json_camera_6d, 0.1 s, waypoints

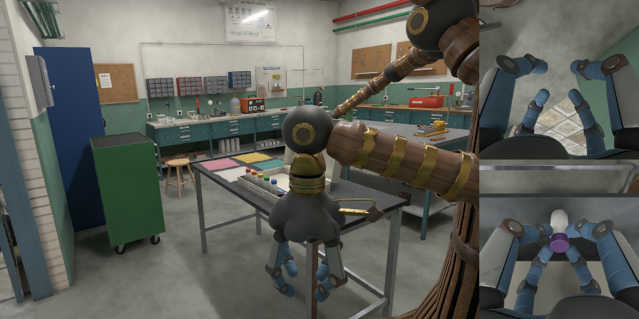R 536 19 1781, -10 98 17, -27 14 -95, 35, tips 0 -27 179, 28 0 179, 0 27 179, -28 0 179. L 124 225 533, 5 97 25, 48 20 -85, 56, tips 0 37 179, 38 0 179, 0 -38 179, -38 0 179. Base. Camera 590, -5 -97 -26
{"right": {"position": [0.536, 0.019, 1.781], "rotation": [0.958, 0.139, -0.252, -0.271, 0.139, -0.952], "gripper": 0.035, "thumb": [0.000, -0.027, 0.179], "index": [0.028, 0.000, 0.179], "middle": [0.000, 0.027, 0.179], "ring": [-0.028, 0.000, 0.179]}, "left": {"position": [0.124, 0.225, 0.533], "rotation": [0.874, -0.166, 0.456, 0.483, 0.198, -0.853], "gripper": 0.056, "thumb": [0.000, 0.037, 0.179], "index": [0.038, 0.000, 0.179], "middle": [0.000, -0.038, 0.179], "ring": [-0.038, 0.000, 0.179]}, "base": [0.000, 0.000, 0.000]}

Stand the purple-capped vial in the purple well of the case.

{"right": {"position": [0.536, 0.018, 1.781], "rotation": [0.958, 0.139, -0.252, -0.271, 0.141, -0.952], "gripper": 0.026, "thumb": [0.000, -0.022, 0.179], "index": [0.022, 0.000, 0.179], "middle": [0.000, 0.021, 0.179], "ring": [-0.023, 0.000, 0.179]}, "left": {"position": [0.124, 0.225, 0.533], "rotation": [0.875, -0.163, 0.456, 0.482, 0.201, -0.853], "gripper": 0.055, "thumb": [0.000, 0.038, 0.179], "index": [0.039, 0.000, 0.179], "middle": [0.000, -0.037, 0.178], "ring": [-0.038, 0.000, 0.179]}, "base": [0.000, -0.001, 0.000]}
